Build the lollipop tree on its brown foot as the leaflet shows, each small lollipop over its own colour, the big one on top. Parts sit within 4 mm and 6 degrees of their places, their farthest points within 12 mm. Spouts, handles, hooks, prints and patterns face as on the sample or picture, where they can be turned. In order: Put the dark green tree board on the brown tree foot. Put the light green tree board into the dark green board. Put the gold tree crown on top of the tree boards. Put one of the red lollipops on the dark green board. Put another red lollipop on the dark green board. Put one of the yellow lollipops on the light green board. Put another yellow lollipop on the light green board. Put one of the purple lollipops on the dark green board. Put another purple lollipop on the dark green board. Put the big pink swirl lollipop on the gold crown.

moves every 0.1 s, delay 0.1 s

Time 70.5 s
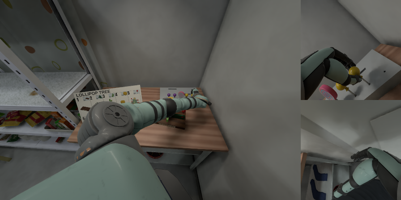C544 R561647202489527596573567489081t513490603i518589604m503590605e501586117 L582642405505585553492553416021t513479605i517445606m504446606e516591329 E556542

Lt501484496i500508498m500505498
L499497499i500508498m500506498
L499490499t501486496
L499481499
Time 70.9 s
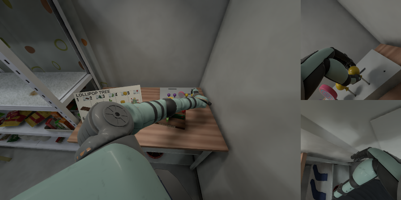C544 R561647202489527596573567489081t513490603i518589604m503590605e501586117 L582642405505585553492553415018t513477604i518446605m503446606e516591329 E556542

L498473497
L497468494501499501500t500490497i499505498m500505498
L494465483501498501500t501489497i499506498e480505511
L490463471500498500500t501487497i499507498e476510508
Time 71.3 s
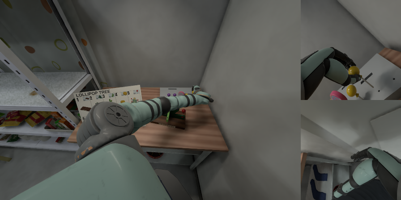C544 R561647202489527596573567489081t513490603i518589604m503590605e502586117 L582631403504585553492553416019t513477604i518446605m503446606e509592334 E556542

L485464465500498500500t501486496i500508498m501506498
L481467463501497501500
L478472461501497501500
L475475460501497501500
